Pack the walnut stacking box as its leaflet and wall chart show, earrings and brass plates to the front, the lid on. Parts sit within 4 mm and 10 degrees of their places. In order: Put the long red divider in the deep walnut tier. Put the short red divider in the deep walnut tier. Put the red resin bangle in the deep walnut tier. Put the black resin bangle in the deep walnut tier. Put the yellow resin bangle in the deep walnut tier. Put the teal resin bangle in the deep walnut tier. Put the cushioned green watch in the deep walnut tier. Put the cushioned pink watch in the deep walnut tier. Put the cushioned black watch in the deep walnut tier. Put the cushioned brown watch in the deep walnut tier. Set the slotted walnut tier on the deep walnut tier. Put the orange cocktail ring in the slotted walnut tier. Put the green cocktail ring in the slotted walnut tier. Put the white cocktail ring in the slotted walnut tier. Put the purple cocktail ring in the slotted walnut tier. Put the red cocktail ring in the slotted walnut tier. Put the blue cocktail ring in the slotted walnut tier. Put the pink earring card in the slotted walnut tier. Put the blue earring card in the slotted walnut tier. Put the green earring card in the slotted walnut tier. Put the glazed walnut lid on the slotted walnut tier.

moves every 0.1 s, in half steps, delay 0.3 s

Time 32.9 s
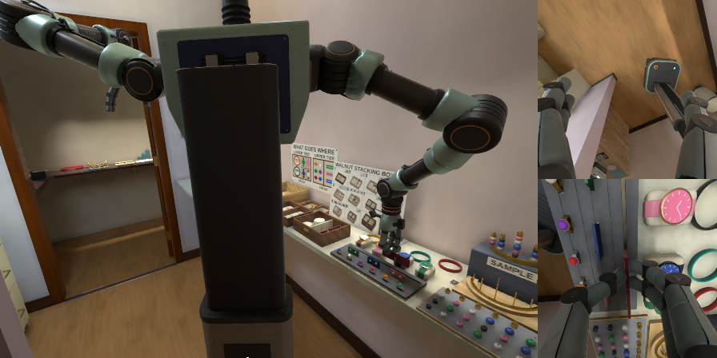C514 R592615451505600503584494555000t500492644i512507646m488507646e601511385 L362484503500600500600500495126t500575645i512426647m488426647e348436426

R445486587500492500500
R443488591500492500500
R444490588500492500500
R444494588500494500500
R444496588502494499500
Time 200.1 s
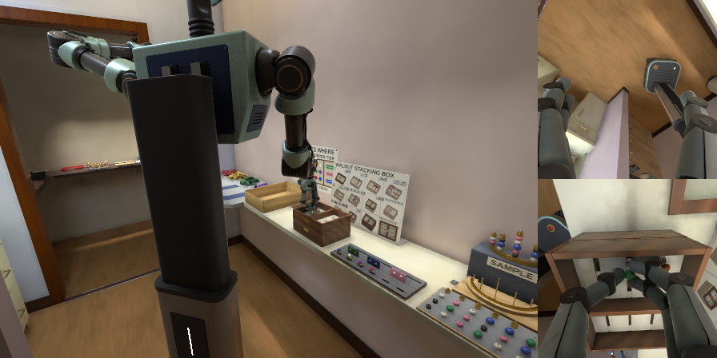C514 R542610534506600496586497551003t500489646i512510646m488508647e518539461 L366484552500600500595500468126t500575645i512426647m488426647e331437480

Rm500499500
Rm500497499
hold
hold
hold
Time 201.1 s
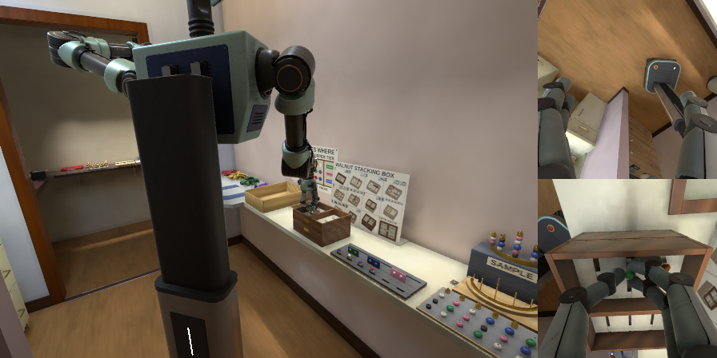C514 R542609534506600496586497551003t500489645i512510646m488508647e518539461 L366484552500600500595500468126t500575645i512426647m488426647e331437480

R501496496
hold
hold
R501500498
R501504498500502497500
R500508497499506494500
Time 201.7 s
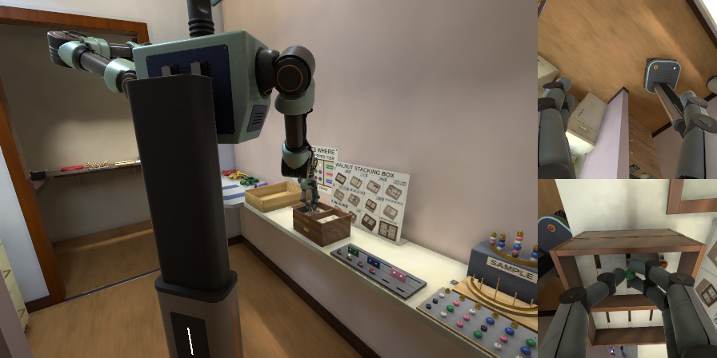C514 R542608534506600496586497551003t500489645i512510646m488508647e518539460 L366484552500600500595500468126t500575645i512426647m488426647e331437480

R500508497
R501506498
R501504498
R502506497
R502510497
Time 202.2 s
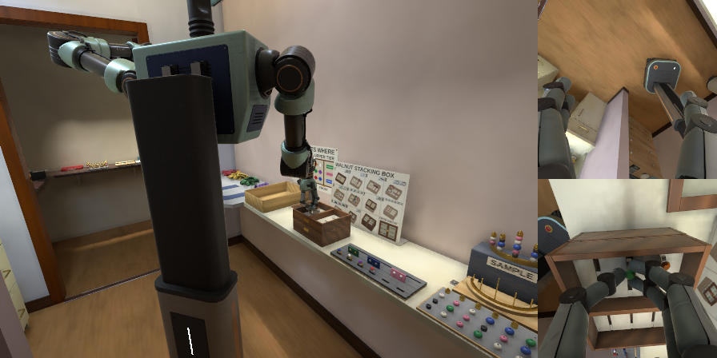C514 R542610534508600495587495549003t500489645i512510646m488508647e517539461 L366484552500600500595500468126t500575645i512426647m488426647e331437480

R501510498
R501506498
hold
hold
Rt500503499
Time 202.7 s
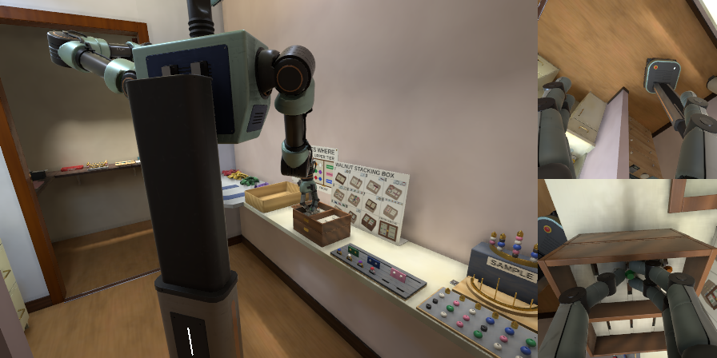C514 R542612534508600495587495549003t500489645i512510646m488508646e517539461 L366484552500600500595500468126t500575645i512426647m488426647e331437480

Rt500501500i500498500m500499500
Rt500499500i500501500m500501500
Rt500498500i500502500m500502500
Rt500497500i500503500m500503500
Ri500503500m500503500
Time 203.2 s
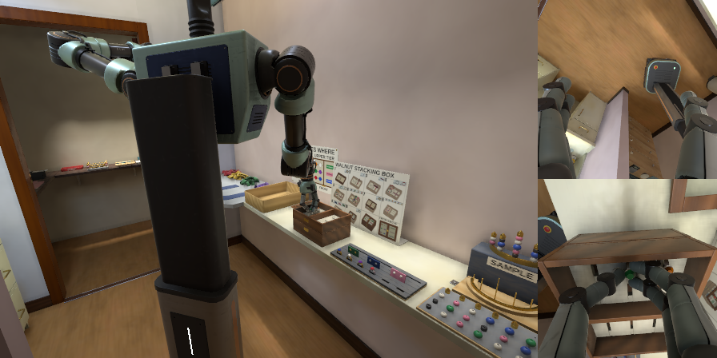C514 R542613534508600495587495549004t500488645i512511647m488509647e517539461 L366484552500600500595500468126t500575645i512426647m488426647e331437480

hold
Ri500501500m500503500
hold
R500488497t500499500
R500476497
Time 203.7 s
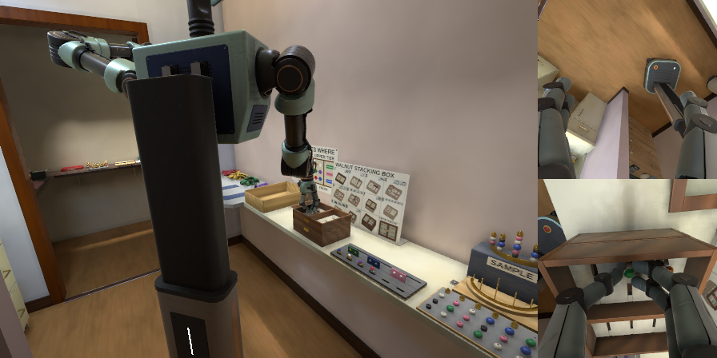C514 R542613534508600495587495549011t500486645i512514647m488513647e517539461 L366484552500600500595500468126t500575645i512426647m488426647e331437480

R503462490
R507448478
R514448451
R522456424
R527474403502500501500
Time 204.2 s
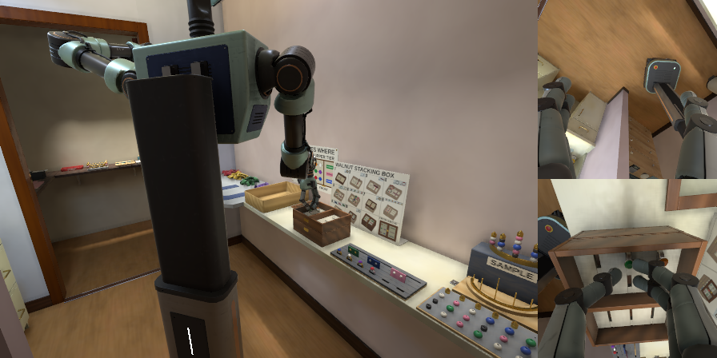C514 R543603531508600496587495549012t500485645i512514647m488514647e516541458 L366484552500600500595500468126t500575645i512426647m488426647e331437480

R529488397503498502500
R532498394
R532506394502498501500
R531512396
R529516397502500501500
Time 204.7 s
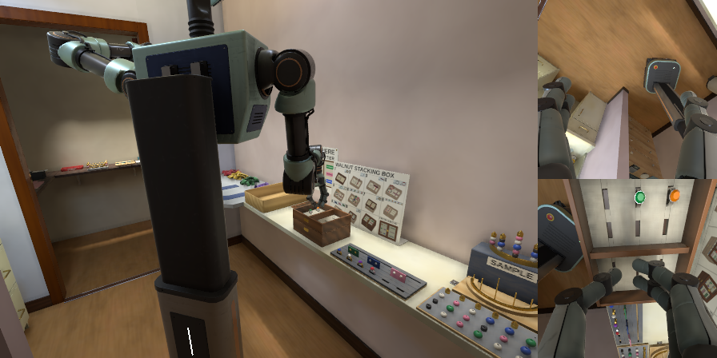C514 R549599509507600498587495550012t500485645i512514647m488514647e519549435 L366484551500600500595500468126t500575645i512426647m488426647e331437480

R529522397502500504500
R529526397
R529530397502498501500
R526534405503498502500
R525536414
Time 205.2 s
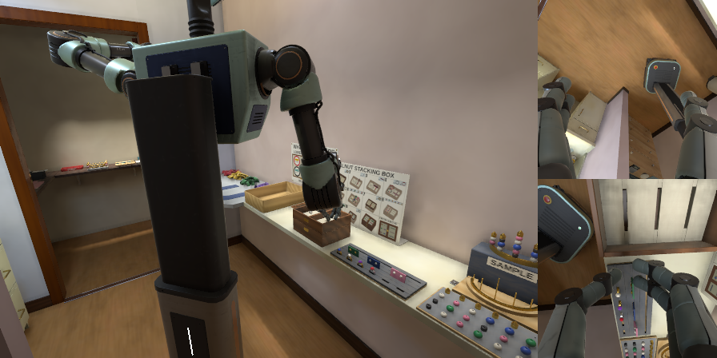C514 R557604481506600499586495550012t500485645i512514647m488514647e533547405 L366484552500600500595500468126t500575645i512426647m488426647e331437481

R523538422502500501500
R517540440
R514538455502498501500
R507532470
R505528484
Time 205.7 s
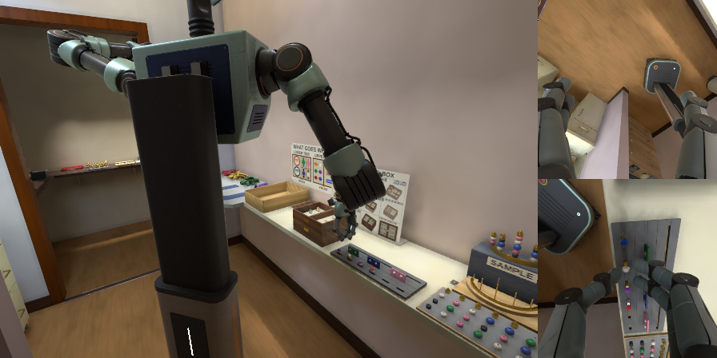C514 R563614460505600501586495551012t500485645i512514647m488514647e544536384 L366484551500600500595500468126t500575645i512426647m488426647e331436481

R500518493
R501506496
hold
hold
hold
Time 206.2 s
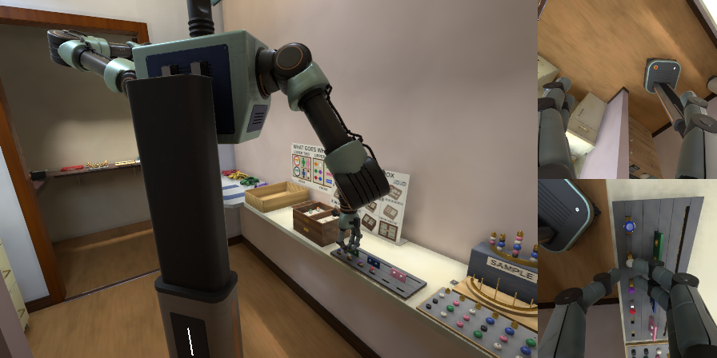C514 R564620456504600501586496552012t500485645i512514647m488514647e544535382 L366484551500600500595500468126t500575645i512426647m488426647e331436481

hold
hold
R500500500
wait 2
R500510500501500498500
R502522501504502498500
R500528500
R501526498
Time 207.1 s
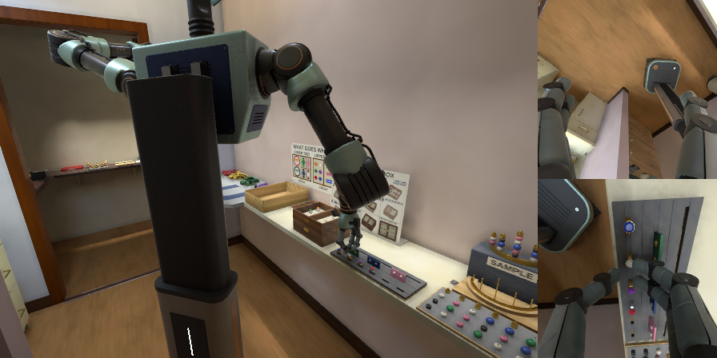C514 R564622456505600502586495551012t500485645i512514647m488514647e543536382 L366484551500600500595500468126t500575645i512426647m488426647e331436481

R501518498
R501512498
R500506500
hold
hold
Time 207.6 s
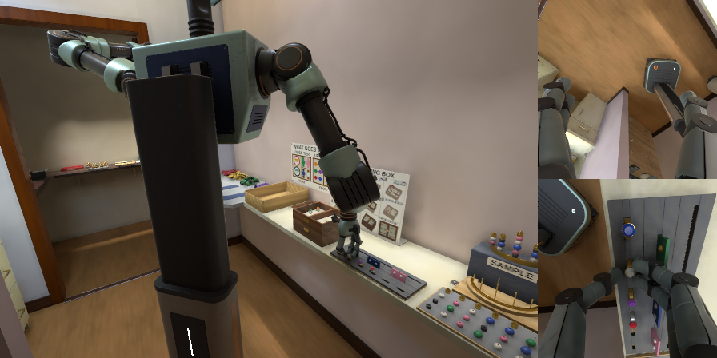C514 R564627456505600503586494551012t500485645i512514647m488514647e540538384 L366484551500600500595500468126t500575645i512426647m488426647e331436481

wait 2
Rt500504500i500496500m500495500
Rt500505500i500495500
Rt500505500i500495500m500495500
Ri500495500m500494500
Rt500502499i500498499m500498499
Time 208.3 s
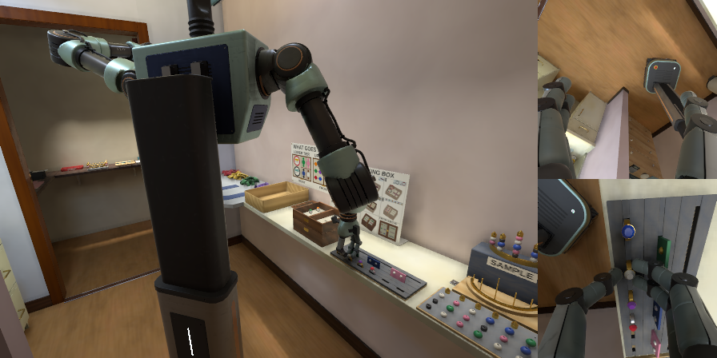C514 R564627457505600503586494551007t500487646i512512647m488511647e539539385 L366484551500600500595500468126t500575645i512426647m488426647e331436481

Rt500505498i500497498m500496498
Rt500506497i500497498m500496497
Rt500507497i500496498m500495498
R500496497
R500486497
